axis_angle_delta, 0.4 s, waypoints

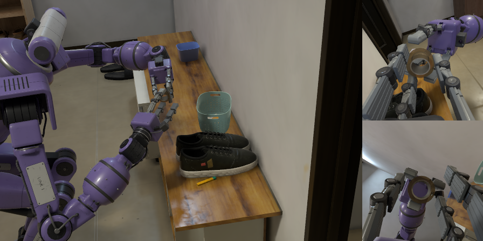R 618 -5 700, 55 79 28, 26 15 -95, 58. L 617 40 708, -8 -98 -17, -99 10 -7, 35. Camera 510 -1482 1485, 9 86 -51, 99 -15 -7

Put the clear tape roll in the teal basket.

right position: 0.0 0.0 0.0; gripper: 3.4
left position: 0.0 0.0 0.0; gripper: 3.4
